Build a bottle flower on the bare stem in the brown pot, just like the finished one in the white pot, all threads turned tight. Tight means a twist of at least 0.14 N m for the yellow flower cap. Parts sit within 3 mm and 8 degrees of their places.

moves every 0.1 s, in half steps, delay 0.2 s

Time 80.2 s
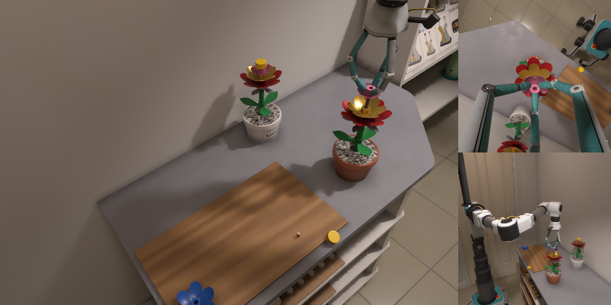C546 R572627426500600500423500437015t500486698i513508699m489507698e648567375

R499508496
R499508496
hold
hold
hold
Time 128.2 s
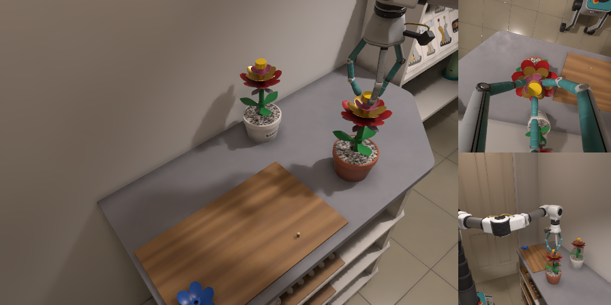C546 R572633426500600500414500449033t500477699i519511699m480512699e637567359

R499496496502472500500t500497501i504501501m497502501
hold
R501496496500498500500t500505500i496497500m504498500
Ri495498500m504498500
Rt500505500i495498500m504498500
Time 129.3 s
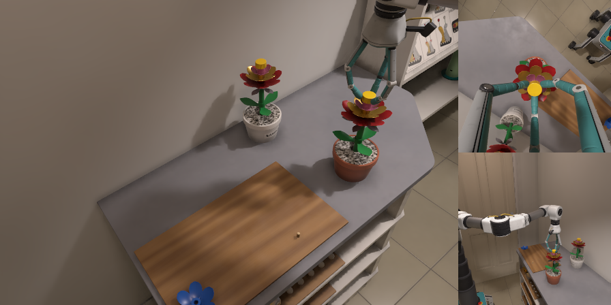C546 R572633426500600500432500427025t500481699i516510699m483510699e637566359

Ri479487491
hold
hold
R499496496500546500500
R499496496500592500500
R499498496500624500500e494500501
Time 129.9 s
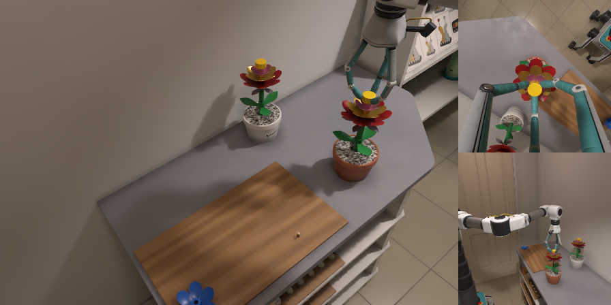C546 R572633426500600500427500431024t500482699i517509699m484510699e637566359

R499498494500634500500
R499498494500636500500i477488491m520486492
R499500494500636500500
R499500494500636500500e496502501
R499500494500638500500
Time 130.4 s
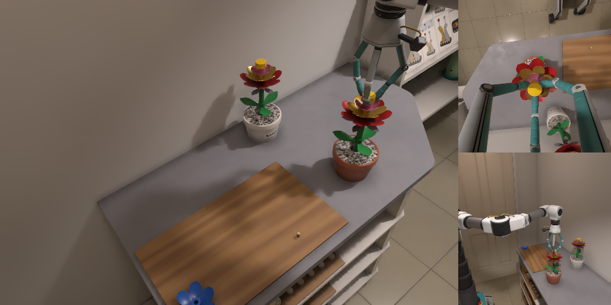C546 R572633426500600500402500521024t500482699i517508699m484510699e637567359

R499500496500638500500
R499500496500638500500
R499500494500636500500e496504501
R499500496502634500500
R499500496502614500500
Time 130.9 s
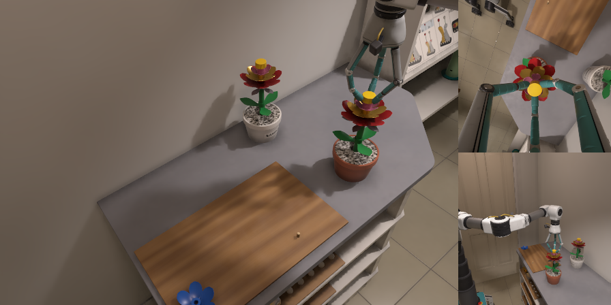C546 R572633426500600500467500594024t500482699i516509699m484510699e636567359

R499500496500594500500
R499500496500578500500t500516495i477489491m520485492e496498501
R497500496500572500500
R497500496500570500500
R499500496500570500500
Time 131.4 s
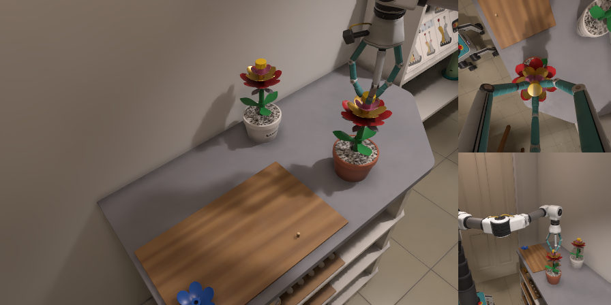C546 R572633426500600500538500593024t500482699i517509699m485511699e636567359

R499500496500570500500
R499502496500570500500i476490491m519484492
R497502496500570500500
R497502496500570500500i475492491m517482492
R497502496502570500500e496502501
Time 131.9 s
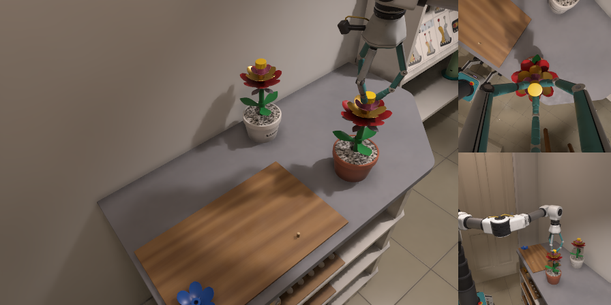C546 R572633426500600500579500562024t500482699i518507699m486512699e636568359

R497502496502568500500i474494491m516480492
R500502498500548500500
R500502498500526502500
Ri472496491m514478492
hold
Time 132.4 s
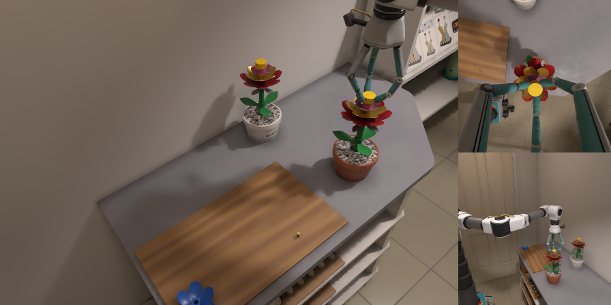C546 R572633426500600500597500525024t500483699i518506699m487513698e636568359

Ri472498491m513476492
hold
R499500496t500508497i486498496m508490496
R499496496t500499500i500499500m501500500
Ri501500500m499500500
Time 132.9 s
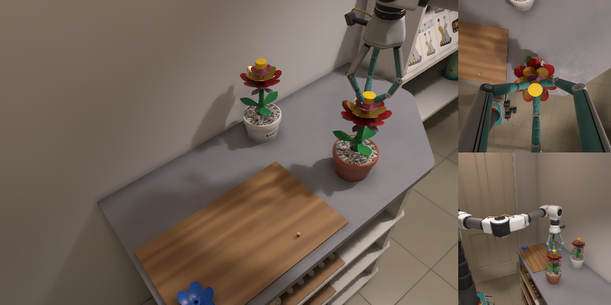C546 R572633426500600500597500525024t500483698i518507699m486513698e637568359

R500496498t500498500i501501500m498500500
Rt500498500i501502500m498499500
Rt500497500i501502500m498500500
Rt500493500i504505500m493501500
Rm492500500
Rt500495500i503504500
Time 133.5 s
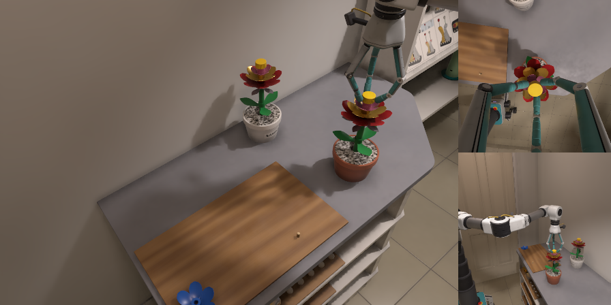C546 R572633426500600500597500524032t500478699i521508699m484515699e637568359

Rt500498501i501502500m497499501
R501486496t500494501i505504500m494502501
R501468496t500489500i509506500m490505500
R501450494507500507500t500487500i511507500m488506500
R503444493519500517500t500491500i508505500
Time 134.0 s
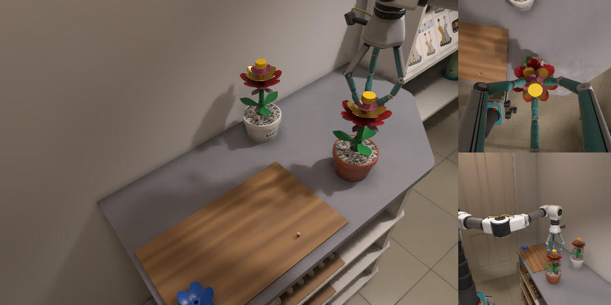C546 R572632426500600500597500524049t500469700i527515699m473516700e637567359

R506442491529500525500
R510444488532500529500m499501500
R508444488534500530500
R504446489532500531500
R504448489532500529500
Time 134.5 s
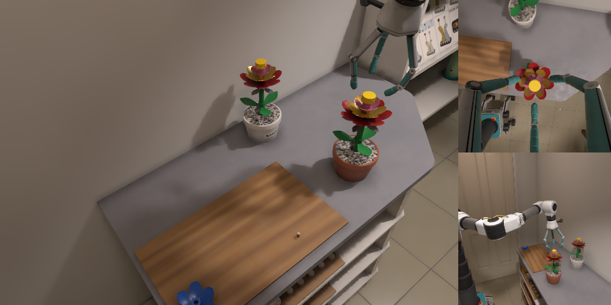C546 R572621426486598517596510525071t500458699i537521699m463521700e655566355

R504454489529500527500
R503464491522500520500
R501478494
R499490494505498505500
hold
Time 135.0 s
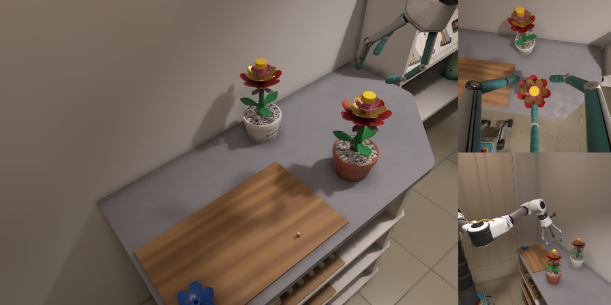C546 R572611426468587536593523528071t500458699i537521699m463521700e669567348

hold
hold
hold
hold
hold
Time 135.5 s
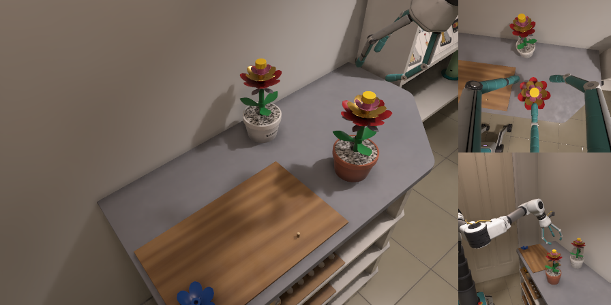C546 R572610426466587537593523529071t500458699i537521699m463521700e670567347

hold
hold
hold
hold
hold
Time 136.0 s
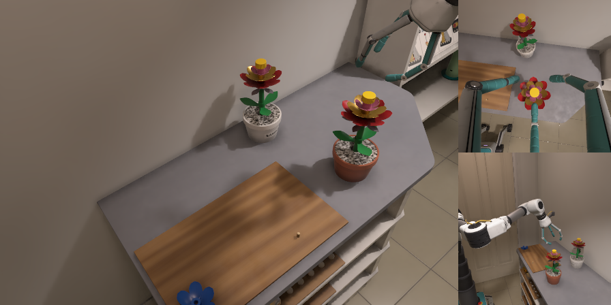C546 R572611426466587537593523529071t500458699i537521699m463521700e670567347

hold
hold
hold
hold
hold
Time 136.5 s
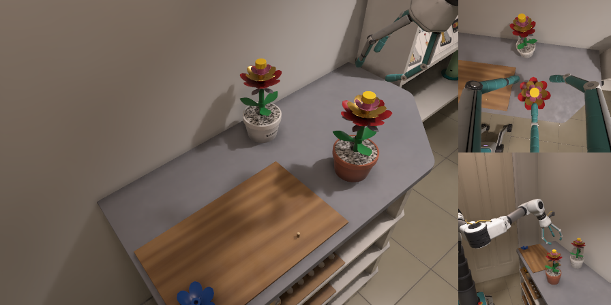C546 R572611426466587537593523529071t500458699i537521699m463521700e670567347

done
